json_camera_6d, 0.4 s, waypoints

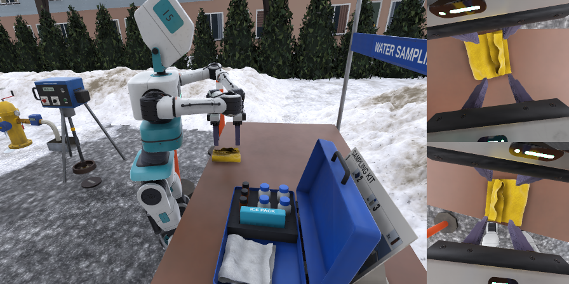R 19 -7 1403, 5 91 41, -8 42 -91, 60. L 135 -8 1394, 5 91 42, 8 -42 90, 60. Base. Camera 667, -5 -91 -42
{"right": {"position": [0.019, -0.007, 1.403], "rotation": [0.996, -0.013, -0.091, -0.077, 0.417, -0.905], "gripper": 0.060}, "left": {"position": [0.135, -0.008, 1.394], "rotation": [-0.996, 0.014, 0.090, 0.076, -0.421, 0.904], "gripper": 0.060}, "base": [0.000, 0.000, 0.000]}

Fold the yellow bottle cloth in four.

{"right": {"position": [0.019, -0.003, 1.400], "rotation": [0.996, -0.012, -0.091, -0.077, 0.424, -0.902], "gripper": 0.020}, "left": {"position": [0.135, -0.003, 1.390], "rotation": [-0.996, 0.013, 0.090, 0.076, -0.421, 0.904], "gripper": 0.020}, "base": [0.000, 0.000, 0.000]}
